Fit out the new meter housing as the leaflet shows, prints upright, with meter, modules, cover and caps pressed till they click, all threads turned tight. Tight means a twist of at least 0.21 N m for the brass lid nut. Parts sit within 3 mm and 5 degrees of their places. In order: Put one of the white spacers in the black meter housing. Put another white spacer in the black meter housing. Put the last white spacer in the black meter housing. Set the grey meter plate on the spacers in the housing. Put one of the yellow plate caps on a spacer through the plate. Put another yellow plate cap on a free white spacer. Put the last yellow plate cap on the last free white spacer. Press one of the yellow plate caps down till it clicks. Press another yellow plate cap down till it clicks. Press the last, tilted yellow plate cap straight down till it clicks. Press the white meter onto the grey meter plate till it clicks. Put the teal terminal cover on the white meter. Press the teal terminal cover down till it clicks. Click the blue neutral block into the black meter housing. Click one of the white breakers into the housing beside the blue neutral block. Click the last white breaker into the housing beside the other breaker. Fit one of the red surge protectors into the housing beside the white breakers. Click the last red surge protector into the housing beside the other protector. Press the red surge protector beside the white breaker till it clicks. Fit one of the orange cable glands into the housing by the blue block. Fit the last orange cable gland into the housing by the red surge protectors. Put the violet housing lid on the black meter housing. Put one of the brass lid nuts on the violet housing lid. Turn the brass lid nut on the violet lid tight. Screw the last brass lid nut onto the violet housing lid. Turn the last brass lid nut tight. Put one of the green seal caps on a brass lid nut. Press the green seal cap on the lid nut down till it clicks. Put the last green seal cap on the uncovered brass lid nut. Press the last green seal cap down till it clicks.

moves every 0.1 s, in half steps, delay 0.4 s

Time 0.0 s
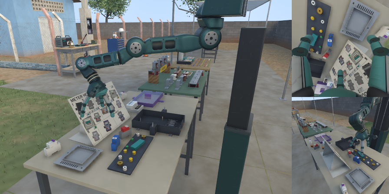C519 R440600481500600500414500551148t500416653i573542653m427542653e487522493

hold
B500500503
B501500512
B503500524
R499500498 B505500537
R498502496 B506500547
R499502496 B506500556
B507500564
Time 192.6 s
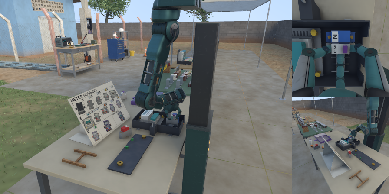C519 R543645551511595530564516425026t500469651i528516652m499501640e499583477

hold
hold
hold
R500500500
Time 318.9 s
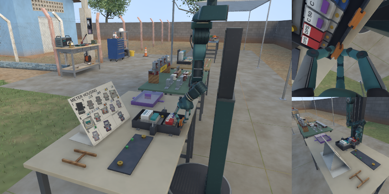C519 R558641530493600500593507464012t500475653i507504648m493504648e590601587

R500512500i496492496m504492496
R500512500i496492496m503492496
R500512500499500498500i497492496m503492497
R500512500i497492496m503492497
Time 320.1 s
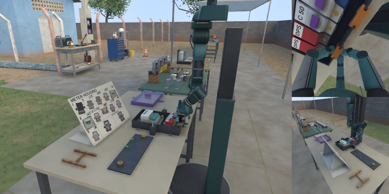C519 R558648530495600505593507465012t500475653i508504648m493504648e589601585

Ri497492497m503492497
Rt500511496i499496499m501496499
Rt500500499i499500500m501500500
Rt500499500i501500500m499500500
Rt500499500i502501500m498501500
Rt500499500i503502500m497502500
Rt500498499i503502500m497502500
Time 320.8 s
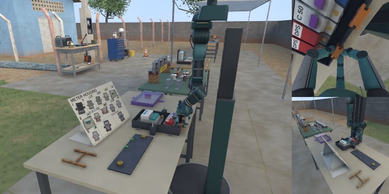C519 R558648530495600505593507465012t500474653i508504648m492504648e589601585

Rt500497499i510506502m490506502
Rt500498499i511506503m489506503
Rt500501500m490506504
Rt500503500i506503503
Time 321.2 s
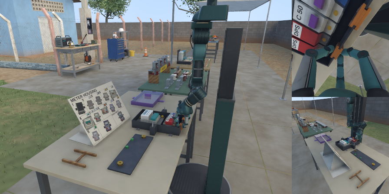C519 R558648530495600505593507465018t500472653i510506648m490506648e589601585

R500496500t500503500m496502502
R500490500i502501501
R500482500t500501500i501501500
R500476500
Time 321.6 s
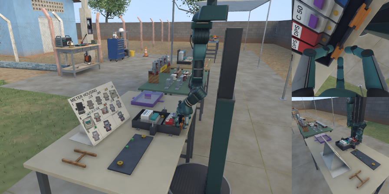C519 R558648530495600505593507465034t500471653i520512651m479512652e589601585

R494470502502500501500
R483468505504498501500
R463460510504496501500
R440450523509496502500
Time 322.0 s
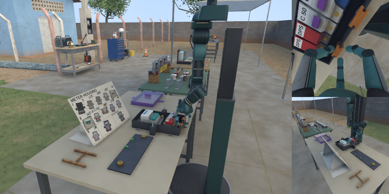C519 R558644530495600505593507465036t500473653i522513652m478513652e589601585

R422446539511502501500
R410450555511512501500
R406462571509526502500
R408478585507538502500
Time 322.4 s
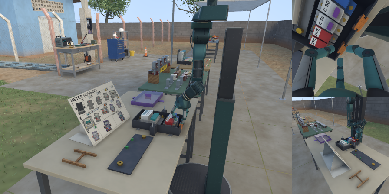C519 R550635533494599509594509467036t500473653i523513652m477513652e588601582

R413494596502548501500
R421506602500556500500
R431514609498560501500
R441520615499562502500
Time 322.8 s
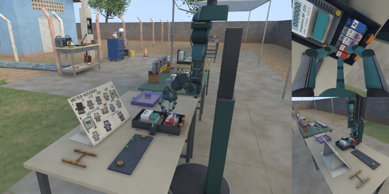C519 R530627547496599516587511451036t500473653i523513652m477513652e583600578

R453524618497564503500
R462526621496564501500
R473526624496564501500
R481526628499564502500
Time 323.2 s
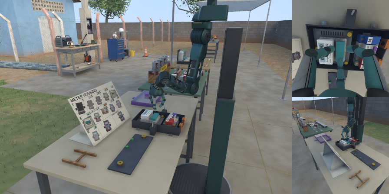C519 R515629570504599514558509419036t500473653i523513652m477513652e576599579

R491528627499560502500
R497526628499558502500
R503524628499556502500
R507520627501550504500
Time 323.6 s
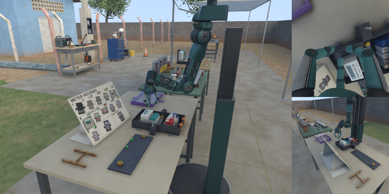C519 R508635597508599507515506401036t500473653i523513652m477513652e568598584

R508516629501542504500
R506510629503532503500
R500500629505522505500
R495492628505510505500
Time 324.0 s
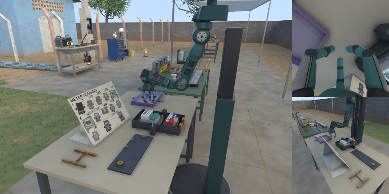C519 R508640625509600502475504403036t500473653i523513652m477513652e562596593

R490486624507500504500
R484480619509492504500
R485484600509490504500
R489496570509490502500
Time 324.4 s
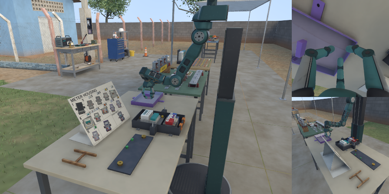C519 R508640653506600502458504409036t500473653i523513652m477513652e555591605

R494508537
R498512513
R499510502
R498506499
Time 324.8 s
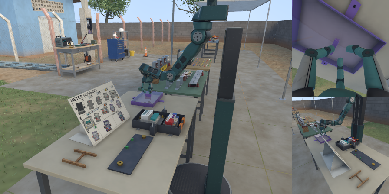C519 R505637674504600508464509407036t500473653i523513652m477513652e550586615

hold
R500502500
R500502500
hold
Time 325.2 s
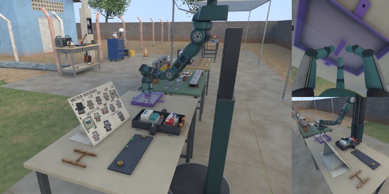C519 R505639676504600509465510407036t500473653i523513652m477513652e550585616

hold
R501504498501498502500
R504508499
R504516499
R502522499
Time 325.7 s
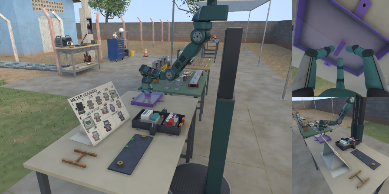C519 R505639676504600509465510407036t500473653i523513652m477513652e550585616

R500526500
R500524500
R500514500
R500508500
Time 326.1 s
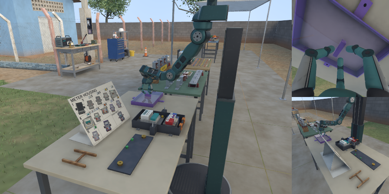C519 R505642676503600509465510407036t500473653i523513652m477513652e551586615

hold
hold
hold
Rt500506500i496497500m505497500
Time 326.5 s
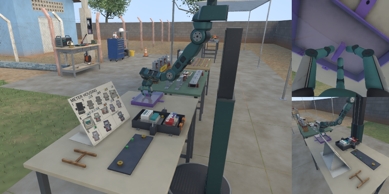C519 R505646676503600509465510407036t500473653i523513652m477513652e551586615

Rt500511500i491495500m509495500
Rt500504498i496497498m505497498
Rt500501500i499500500m501499500
Ri497498500m501500500
Rt500499500i498499501m499501501
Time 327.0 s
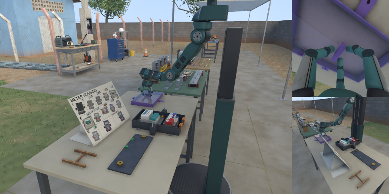C519 R505646676503600509465510407032t500476653i521512652m479512653e551586616

Ri497498500
Rt500504498i497498498m504498498
Rt500511496i490494494m511493494
Rt500516494i484491490m518490490
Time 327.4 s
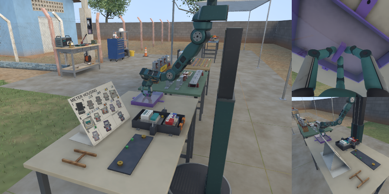C519 R505646676503600509465510407025t500478653i517510653m483510653e551586615

Rt500516493i483490490m517490490
Ri486492492m514492493
R500488500i489493494m511493494
R500468500m509494494
R500440494500498500500t500517492i491494494m509494494
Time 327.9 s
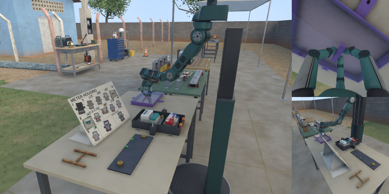C519 R505646676503600509465510407016t500479652i512507650m488507650e551586615

R503410482500494500500i491493494m509494494
R506400457500484500500i488493492m512493492
R511404422500472500500
R517424393500462500500
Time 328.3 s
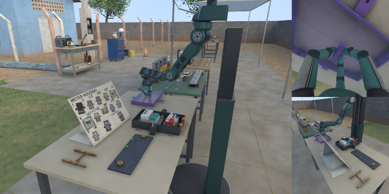C519 R505642676503600509465510407014t500479653i510506650m490506650e551586615

R519446376500456500500
R520468367500452500500
R522484365499450498500
R521494363499448498500
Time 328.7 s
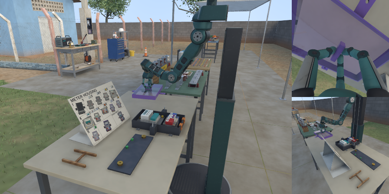C519 R507622664501600510480510402013t500478653i510506649m491505649e556591607

R520498361500448500500i489494493m510494493
R520500361500448500500
R522502360500448500500
R521502363498448499500
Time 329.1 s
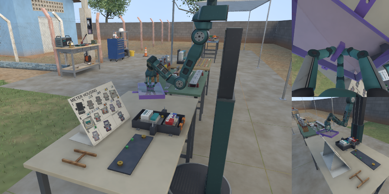C519 R512616635498599510516510402013t500478653i510506649m491505649e569598593

R521500363498448499500
R519500363498450501500
R520500361498450501500
R520500361498448501500
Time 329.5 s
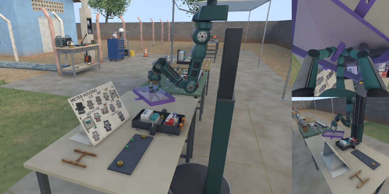C519 R517616605494599510552511415013t500478653i509505649m491505649e583600586

R519502363498450501500
R516510387499458498500
R510522426499472498500
R505526461498486501500
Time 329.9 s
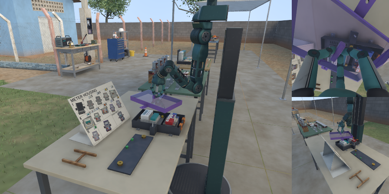C519 R521616576491599507579511440013t500478653i509505649m491505649e587601585

R502522485496494501500
R499514498
R500506500
R499500498500500500500
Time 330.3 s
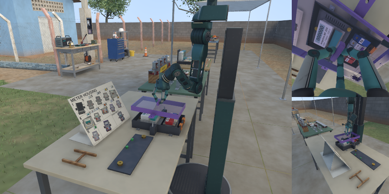C519 R524619556490599505592511463012t500478653i509505649m491505649e587601584

hold
hold
hold
hold
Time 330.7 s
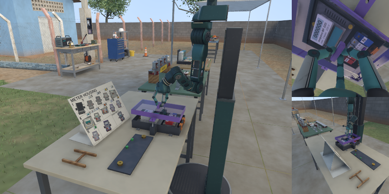C519 R524622555490599504593511465012t500478653i509505649m491505649e588601585

R502502501499500498500
R502506501498500494500
R501510502
R500512500
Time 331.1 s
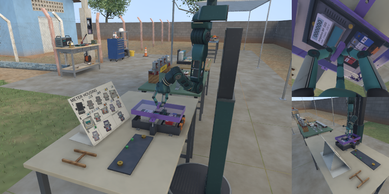C519 R524622555490599504593511465012t500478653i509505649m491505649e588601585

R502512499
R502512499
R501516502
R501520502
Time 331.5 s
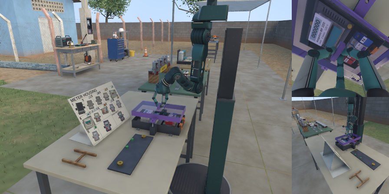C519 R524624555493600503593508464012t500478653i509505649m491505649e588601585

R500524500
R500522500
R500514500
R500508500
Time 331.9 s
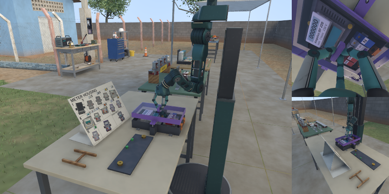C519 R525628555493600503593508465012t500478653i509505649m491505649e590601587

hold
hold
R500498500
hold
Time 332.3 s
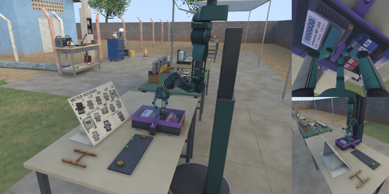C519 R524632555493600503593508464012t500478653i509505649m491505649e591601588

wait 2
R500500500t500511496i494496496m506496496
Rt500502499i499499499m501499499
Rt500499500i501500500m499500500
Rt500499500i502501500m498501500
Rt500498500i502501500m498501500
Rt500498500i503501500m497501500
Rt500496499i504502500m496502500
Ri504502500m496502500
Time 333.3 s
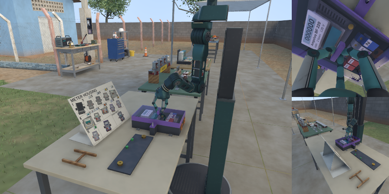C519 R525632555492600503593508464016t500476653i510506649m490506649e591601588

Rt500500499i504502501m496502501
Rt500502500i506503502m494503502
R500498500i506503503m494503503
R500492500i505503502m494503502
R501486502i504502502m496502502
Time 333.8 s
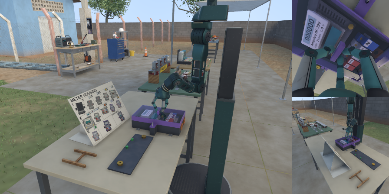C519 R524632555492600503593508464024t500472652i514508649m486508649e591601588

R501478502
R497472503
R486468510500504500500
R480466518501508498500
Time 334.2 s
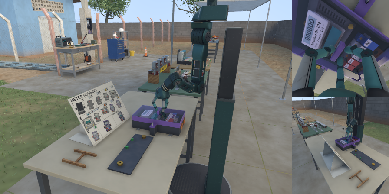C519 R524631555492600503593508464032t500474652i520512652m480512652e591601588

R476464519501510498500
R480470516499508498500
R488484510500504500500
hold
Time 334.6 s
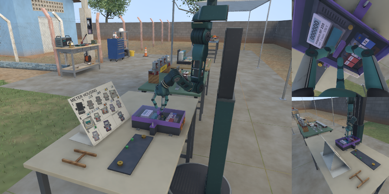C519 R523625557493600503592508463034t500474652i522512653m478512652e587601585

hold
hold
B500500497
B499500491
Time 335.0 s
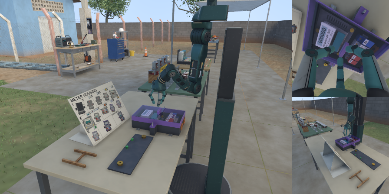C519 R519620559494600503591507458034t500474652i522512653m478513652e583600582

B498500482
B497500474
R503500501 B496500467
B495500460
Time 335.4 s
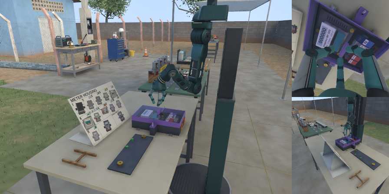C519 R519620560494600504590507458034t500474652i522512653m478513652e584600582

B494500453
B493500447
B492500440
R501500502 B492500435
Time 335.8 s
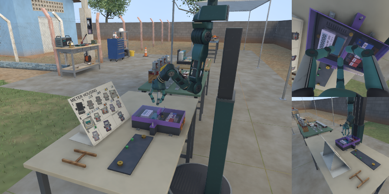C519 R519620567494600504587507451034t500474652i522512653m478513652e586600584

B491501430
B491501427
B491501424
R500500500500502500500 B490501421
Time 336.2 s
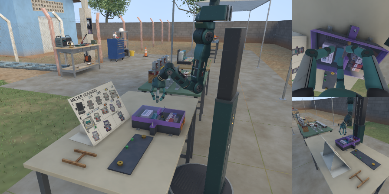C519 R521620580495600505577507437034t500474652i522512653m478513652e590600587

B489501418
B490501417
B490501416
B490501417
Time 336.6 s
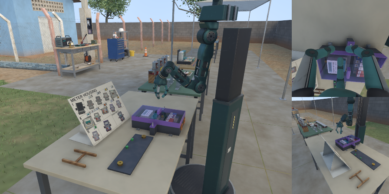C519 R527620598496600506561507421034t500474652i522512653m478513652e596600589

B489501417
B490501420
B490501423
B491501425
